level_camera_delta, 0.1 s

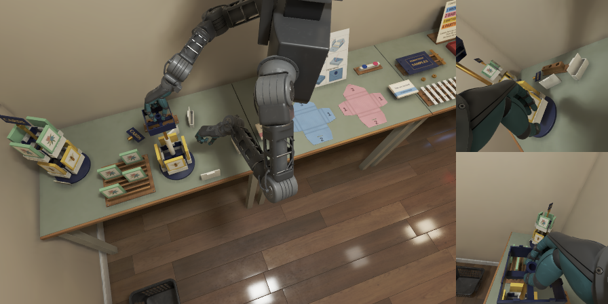R -291 887 633, -2 93 -37, -100 -4 -4, 16, tips 15 30 124, 25 59 126, 6 63 126, -10 43 56. L -124 1141 668, -20 97 -14, 94 15 -31, 24, tips 15 -27 124, 24 -66 126, 6 -66 125, -10 -40 66. Base. Camera 1311, -1 88 47, 100 1 0

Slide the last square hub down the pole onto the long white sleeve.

R500532501500500500485t500519494i498493498m500489495r500500500 L500500500500500500501t500500500i500499500m500500500r500500500
